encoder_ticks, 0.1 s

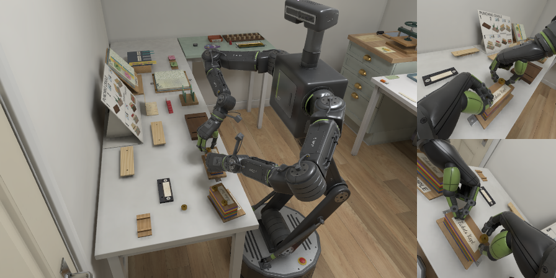R joints 85 35 -107 126 37 -67 81, 400 -48 79, 0 -1 -100, 91 42 -1, 26, tips 15 26 124, 24 67 125, 6 67 125, -10 39 65, -21 39 58. L joints 79 53 -113 118 48 -10 80, 379 40 78, -28 -65 -71, -91 41 -2, 0, tips 17 -41 124, 24 -51 125, 6 -45 119, -10 -41 61, -22 -40 55. Torso joints 471. Base. Camera 636 999 927, -18 -78 -60, -98 21 1
3014,2449,829,3484,2470,1287,2966,26,15,26,124,24,67,125,6,67,125,-10,39,65,-21,39,58,2946,2654,761,3391,2590,1931,2956,0,17,-41,124,24,-51,125,6,-45,119,-10,-41,61,-22,-40,55,471,0,0,2048

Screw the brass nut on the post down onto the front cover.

3091,2498,755,3439,2602,1559,2645,26,14,27,124,24,67,125,6,66,125,-10,40,66,-21,39,59,2928,2652,760,3381,2580,1929,2954,0,16,-46,122,23,-49,125,6,-50,125,-10,-40,61,-21,-40,54,470,0,0,2048
